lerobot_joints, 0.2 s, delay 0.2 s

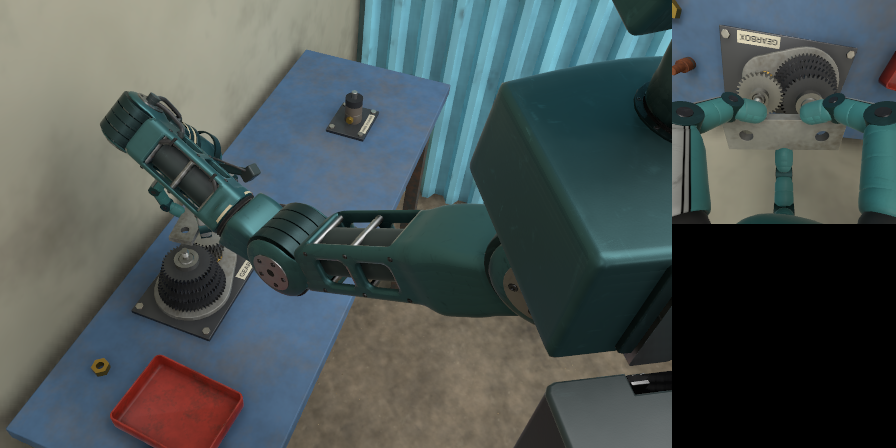R joints -47 49 63 -44 -112 -99, 494 335 159, 0 0 -100, -63 78 0, 42, tips 0 -26 139, 22 12 138, -32 18 141. Torso joints 725. Base. Camera -211 240 897, 67 -12 -74, -14 -99 3
{"j1.pos": -46.6, "j2.pos": 49.2, "j3.pos": 63.1, "j4.pos": -43.5, "j5.pos": -111.7, "j6.pos": -99.4, "grip.pos": 28, "thumb_x.pos": 0.0, "thumb_y.pos": -26.2, "thumb_z.pos": 139.2, "index_x.pos": 21.5, "index_y.pos": 12.4, "index_z.pos": 138.4, "middle_x.pos": -31.9, "middle_y.pos": 18.4, "middle_z.pos": 140.7, "t1.pos": 724.9, "forward.pos": 0.0, "left.pos": 0.0, "turn_left.pos": 0.0}

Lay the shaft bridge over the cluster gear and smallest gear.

{"j1.pos": -46.7, "j2.pos": 49.8, "j3.pos": 58.9, "j4.pos": -42.9, "j5.pos": -111.7, "j6.pos": -93.0, "grip.pos": 19, "thumb_x.pos": 0.0, "thumb_y.pos": -20.7, "thumb_z.pos": 136.3, "index_x.pos": 11.3, "index_y.pos": 6.6, "index_z.pos": 131.8, "middle_x.pos": -11.9, "middle_y.pos": 6.9, "middle_z.pos": 131.5, "t1.pos": 725.0, "forward.pos": 0.0, "left.pos": 0.0, "turn_left.pos": 0.0}
